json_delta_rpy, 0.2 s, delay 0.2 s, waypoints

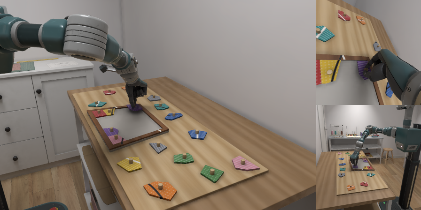R 527 -97 53, 0 -1 -100, 66 75 -1, 3, tips 15 32 124, 16 56 126, 6 44 69, -10 41 61, -22 39 56. Base. Camera 169 -1063 460, 41 83 -38, 90 -44 -1

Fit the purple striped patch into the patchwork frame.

{"arm": {"position": {"x": 0.0, "y": 0.9, "z": -0.6}, "grip": 0.00, "thumb": {"thumb_x": 0.0, "thumb_y": 3.2, "thumb_z": -0.7}, "index": {"index_x": 0.1, "index_y": -3.1, "index_z": -0.5}, "middle": {"middle_x": -0.1, "middle_y": -0.1, "middle_z": 0.7}, "ring": {"ring_x": 0.3, "ring_y": -0.3, "ring_z": 0.5}, "little": {"little_x": 0.4, "little_y": 0.0, "little_z": 0.0}}, "base": {"forward": -0.8, "left": -0.3, "turn_left": 0.0}}
